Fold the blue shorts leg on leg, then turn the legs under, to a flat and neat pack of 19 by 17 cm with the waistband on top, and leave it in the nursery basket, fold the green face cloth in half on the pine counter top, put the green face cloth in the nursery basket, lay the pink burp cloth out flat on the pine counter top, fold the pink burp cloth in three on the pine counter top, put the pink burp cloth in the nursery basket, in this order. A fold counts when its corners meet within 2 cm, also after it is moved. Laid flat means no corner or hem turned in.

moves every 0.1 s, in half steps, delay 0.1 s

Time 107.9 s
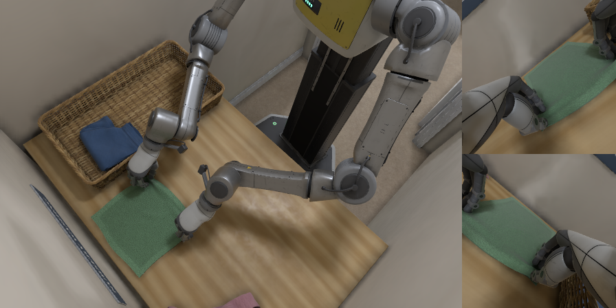C562 R447772365498600498433497426010t516537635i525563636m507564636r489560632e495711467 L483772327498600499577503563012t516466635i525439636m507437635r489435631e591705339

Rt501506500i500494500m500494500r500494500 Lt501494500i500507500m500505500r500504500
Rt501508499i500493499m500493499r500494499 Lt501493500i500508499m500505500r500504500
Rt501503499i500492498m500493499 Lt501492499i500508498m500505500r500505500
Ri499494499m500492499r500498500 Lt501491499m500506500r500505500
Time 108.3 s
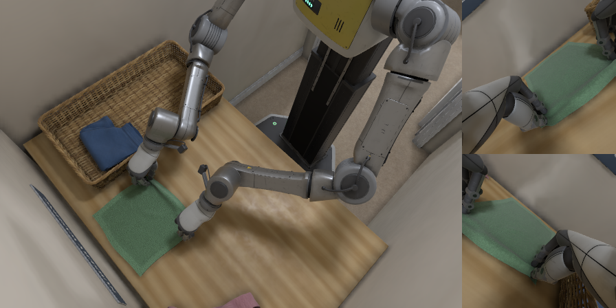C562 R447772365498600498433497426003t516539636i526558637m507559637r489553631e495711467 L483772327498600498577503564001t516462636i525445636m507442636r489440631e591705339

Rt501507498i499496498m499497498 Lt501497499m500506499r500505500
Rt503522493i497490496m499495496 Lt502482494i497509496m499505497r500506500
Rt505536485i496483492m499491494 Lt504467487i495516493m499509495
Rt506543479i494478489m499488494 Lt506457478i493521489m498512493
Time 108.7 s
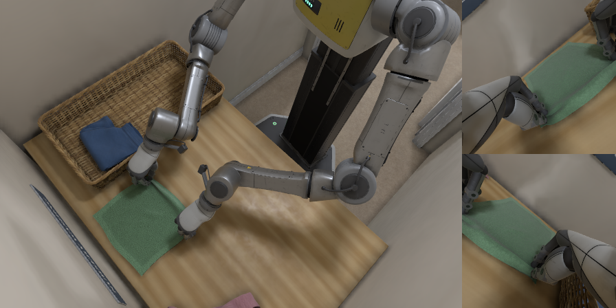C562 R447772365498600498433497426000t517540635i526556636m506557635r489552632e495711467 L483772327498600498577503563000t517459635i525447635m507445636r489447631e591704339

Rt506541479m499488494 Lt506459479
Rt505539479i491481490 Lt505462479i494523488
Rt505539479 Lt504465481m502509495
Rt505539479i493480490 Lt504467481
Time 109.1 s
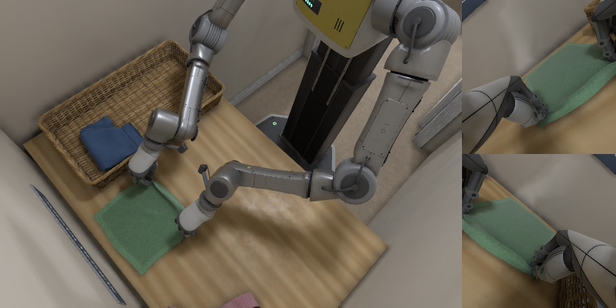C562 R447772365498600498433497426000t517543635i527555636m506556635r489552632e495711467 L483772327498600498577503563000t518451633i526446636m504449634r489450631e591705339

Rt505539480 Lt504467481
Rt505539480i493479490 Lt504468481
Rt505538479i494478489 Lt504468481
Rt505539479 Lt504468482
Rt505539479 Lt504468482
Rt505539479 Lt504468482
Rt505539479 Lt504468482
Rt505539479 Lt504468482
Rt505539479 Lt504468482
Rt505539479 Lt504468482
Rt505539479 Lt504468482
Rt505539479 Lt504468482
Rt505539479 Lt504468482
R501502504t505539479 Lt504468482
R501494504t505539479 L504496501t504468482
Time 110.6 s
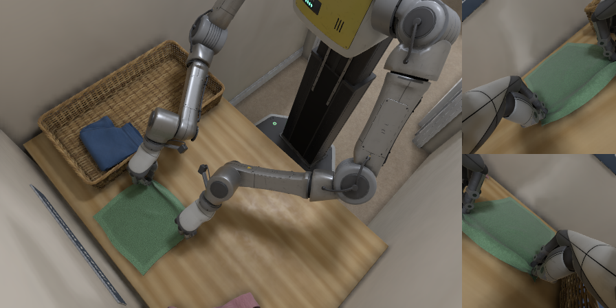C562 R447772365498600498433497426000t517544635i526556636m506556635r489552632e495711467 L483772327498600498577503563000t518451633i526446636m507449634r489449631e591705339

R503486503t505539479 L507486502t504468482
R504474501t505539479 L507476502t504468482
R505466503t505539479 L507468502498498501500t504468481
R505462503498498501500t505539479 L507464502t504468481
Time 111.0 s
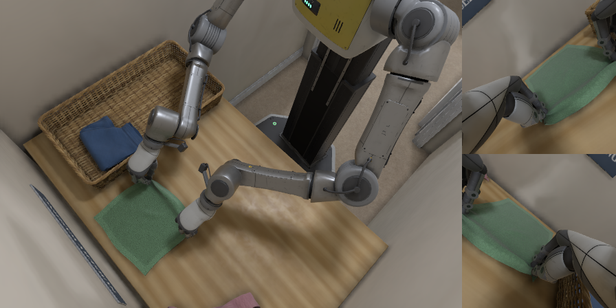C562 R447768365498600498432497426000t517544635i526556636m506556635r489552632e494711468 L483768327498600498577503564000t518451633i526446636m507449634r489449631e592704338

R505464503t505539479 L507464502t504468482
R504470501t505539479 L505468503t504468482
R504476501t505539479 L505474503t504468482
R502486501t505539479 Lt504468482
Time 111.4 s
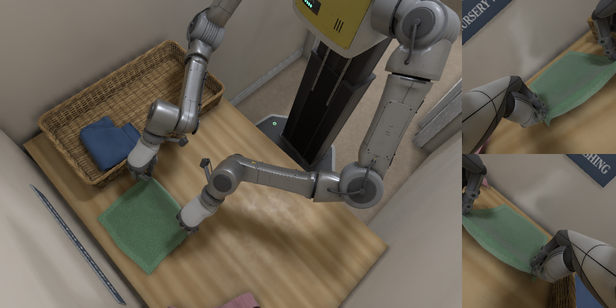C562 R448762365498600497433497426000t517544635i526556636m506556635r489552632e493711470 L485762327498600498577503564000t518451633i526446636m507449634r489449631e594703336

Rt505539479 L502494501t504468482
Rt505539479 Lt504468482
Rt505539479 Lt504468482
Rt505539479 Lt504468482
Rt505539479 Lt504468482
Rt505539479 Lt504468482
Rt505539479 Lt504468482
R503490503t505539479 L502492501t504468482
R505480505t505539479 L505482503501500502500t504468482e501492489
